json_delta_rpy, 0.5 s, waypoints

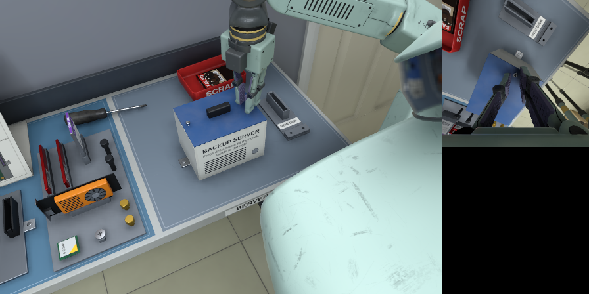R 572 -3 134, 0 0 -100, -87 -49 0, 18. Camera 104 249 611, 60 -24 -77, -42 -91 -4

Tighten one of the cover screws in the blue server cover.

{"arm": {"position": {"x": -2.9, "y": -6.3, "z": 0.0}, "rotation": {"roll": 0.1, "pitch": -0.1, "yaw": 70.0}}}
